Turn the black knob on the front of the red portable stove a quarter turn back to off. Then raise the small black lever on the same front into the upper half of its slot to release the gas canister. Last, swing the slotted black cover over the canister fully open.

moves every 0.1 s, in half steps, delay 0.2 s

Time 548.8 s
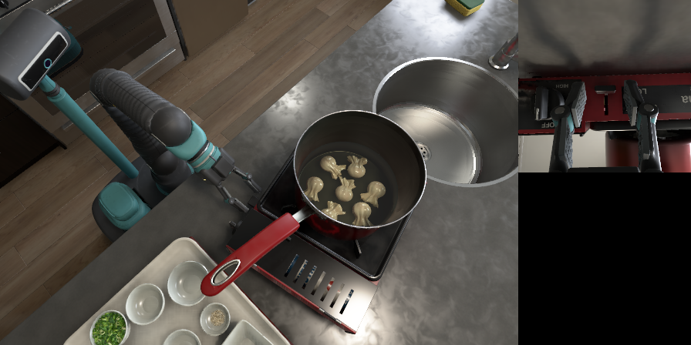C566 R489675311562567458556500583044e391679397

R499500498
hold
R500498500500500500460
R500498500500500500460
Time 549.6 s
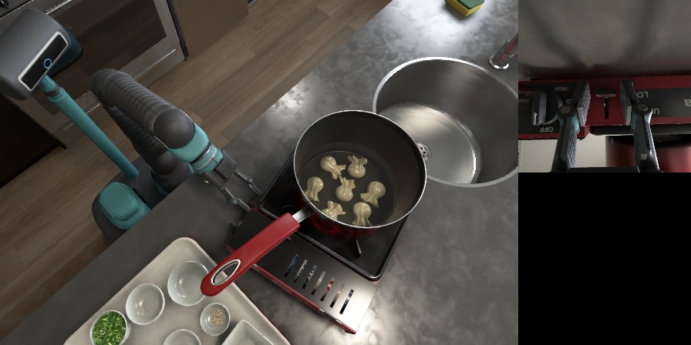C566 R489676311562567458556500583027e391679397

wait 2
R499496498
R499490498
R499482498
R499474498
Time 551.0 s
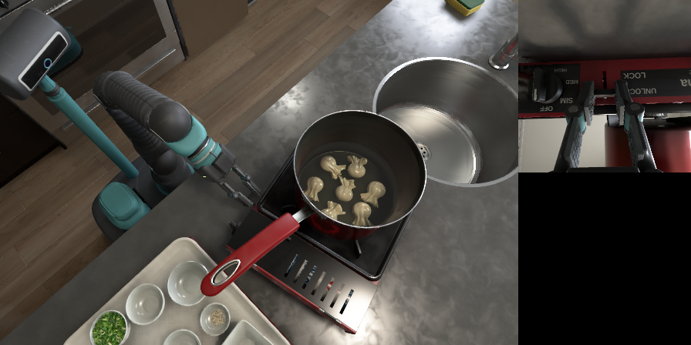C566 R489670311561567459556500583023e394678394

hold
hold
hold
hold
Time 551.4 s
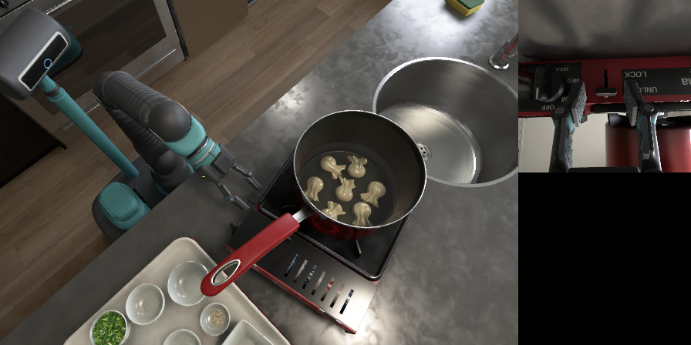C566 R489669311561567459556500583044e394678394

R491490505
R481480507499500498500
R467468501497500495500
R461464489495500494484
R463462472493500490500
R477464458493500490500
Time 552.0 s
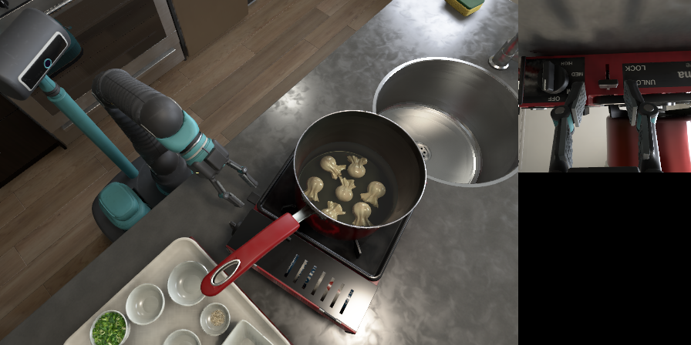C566 R485665312563566458556500583044e393679395

R495470460494500492500
R510480470
R509490487
R504496496
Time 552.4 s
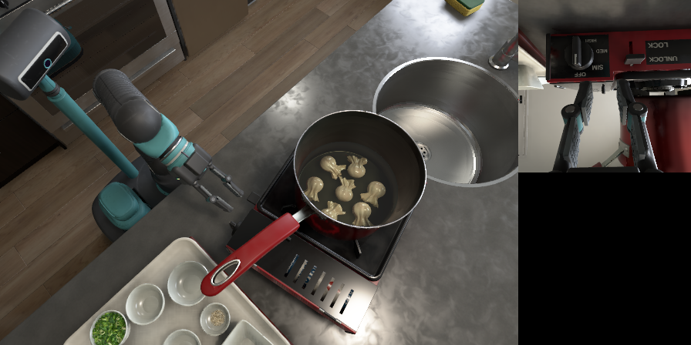C566 R480658305567560455556500583028e394678394

hold
hold
hold
R520500486497500495500
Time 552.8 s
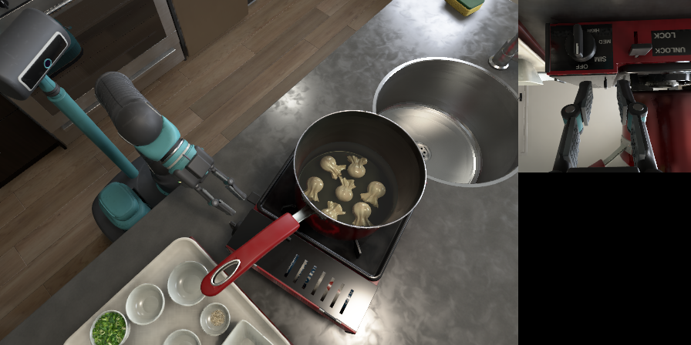C566 R482657303567559455556500583028e396678392

R542500472495500489500
R554502464487500479500
R553500467479500472500
R549502469477500467500
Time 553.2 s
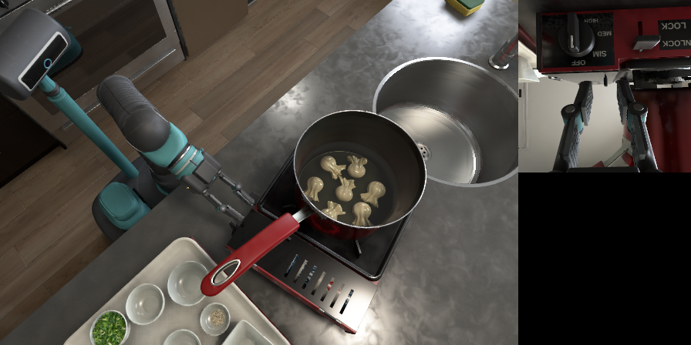C566 R487657299570554453556500583028e397678390

R545504469479500468500
R537506472487502478500
R535508476492502488500
R529508481
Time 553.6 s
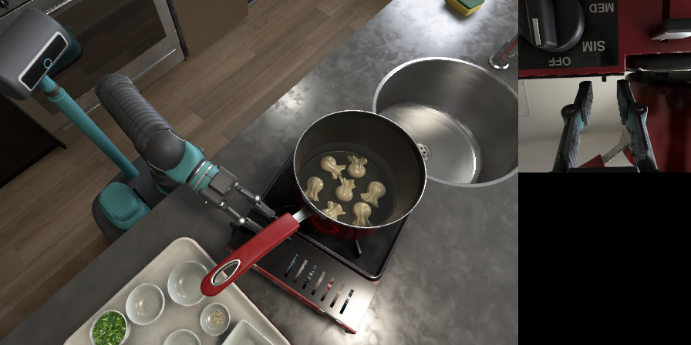C566 R497657292579531447556500583028e396678392

R520506486499500498472
R510504493
hold
hold
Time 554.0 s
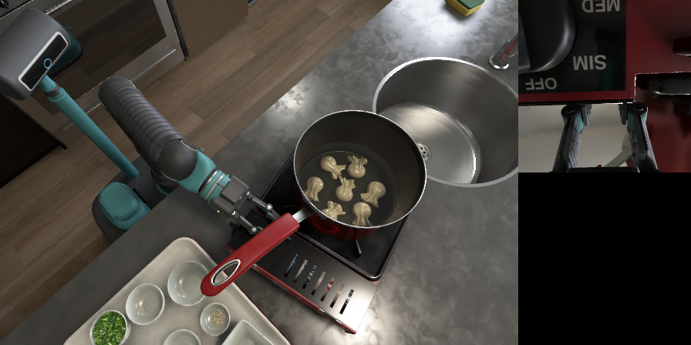C566 R503659289579528446556500583028e399678389

hold
hold
hold
hold
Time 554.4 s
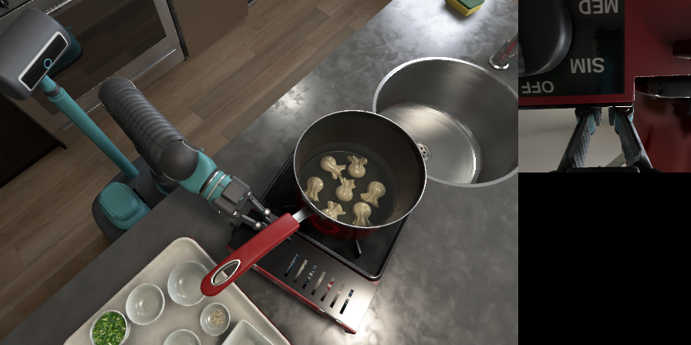C566 R503659289580528446556500583006e399678389

R500498500
R499494498504500496500
R498488496513500491500
R495476494527500482500
R492468488538500474500
